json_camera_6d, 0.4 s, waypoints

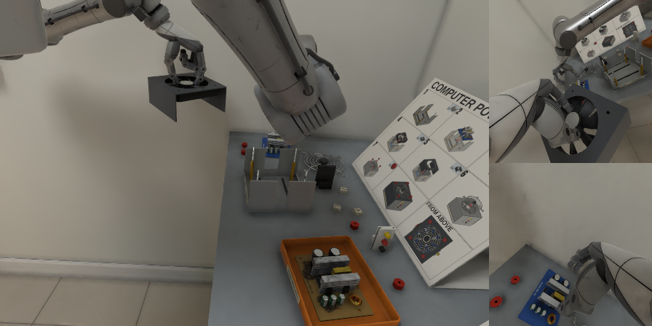R 104 -136 919, -7 86 50, 7 -49 87, 75, tips 11 6 134, 26 96 135, 7 97 135, -11 43 71. L -149 -212 801, -7 86 50, -96 8 -28, 22, tips 14 -24 134, 16 -75 135, 7 -49 67, -11 -47 60. Base. Camera 438, 7 -86 -50
{"right": {"position": [0.104, -0.136, 0.919], "rotation": [-0.995, -0.092, 0.029, 0.071, -0.494, 0.867], "gripper": 0.075, "thumb": [0.011, 0.006, 0.134], "index": [0.026, 0.096, 0.135], "middle": [0.007, 0.097, 0.135], "ring": [-0.011, 0.043, 0.071]}, "left": {"position": [-0.149, -0.212, 0.801], "rotation": [0.278, 0.500, -0.820, -0.958, 0.081, -0.275], "gripper": 0.022, "thumb": [0.014, -0.024, 0.134], "index": [0.016, -0.075, 0.135], "middle": [0.007, -0.049, 0.067], "ring": [-0.011, -0.047, 0.060]}, "base": [0.000, 0.000, 0.000]}

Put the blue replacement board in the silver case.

{"right": {"position": [0.104, -0.131, 0.921], "rotation": [-0.995, -0.093, 0.029, 0.072, -0.500, 0.863], "gripper": 0.075, "thumb": [0.011, 0.006, 0.134], "index": [0.026, 0.096, 0.135], "middle": [0.007, 0.096, 0.135], "ring": [-0.011, 0.043, 0.071]}, "left": {"position": [-0.149, -0.213, 0.801], "rotation": [0.278, 0.501, -0.820, -0.958, 0.080, -0.275], "gripper": 0.007, "thumb": [0.005, -0.053, 0.124], "index": [0.020, -0.048, 0.125], "middle": [0.007, -0.048, 0.068], "ring": [-0.011, -0.047, 0.060]}, "base": [0.000, 0.000, 0.000]}
